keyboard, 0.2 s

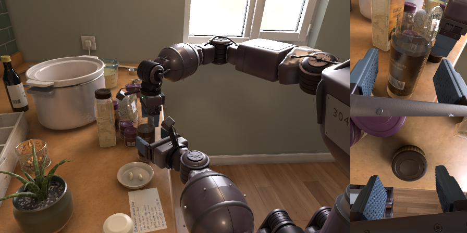R -73 428 758, -2 100 -1, -37 0 93, 68. L -50 398 587, -65 4 76, 76 0 65, 76. Camera 484, 2 48 88, 100 -4 0

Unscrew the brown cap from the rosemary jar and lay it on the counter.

R> d21 r28 s1 j5 z4 L> d27 r6 s24 z4
